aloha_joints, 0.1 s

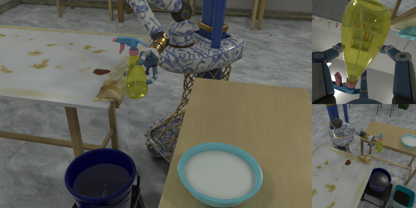R joints 13 53 62 131 5 -66 -121, 522 366 1025, 79 60 -14, -55 79 26, 87, tips 0 -59 146, 40 22 146, -43 24 147. Torso joints 525. Camera 1055 1339 1608, -44 -71 -55, -85 53 -1
[0.224, 0.927, 1.077, 2.282, 0.086, -1.150, -2.116, 0.61, 0.000, -0.059, 0.146, 0.040, 0.022, 0.146, -0.043, 0.024, 0.147, 0.525]

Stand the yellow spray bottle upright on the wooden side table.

[0.130, 0.946, 1.089, 2.285, 0.087, -1.165, -2.140, 0.51, 0.000, -0.039, 0.145, 0.032, 0.008, 0.144, -0.040, 0.013, 0.146, 0.526]
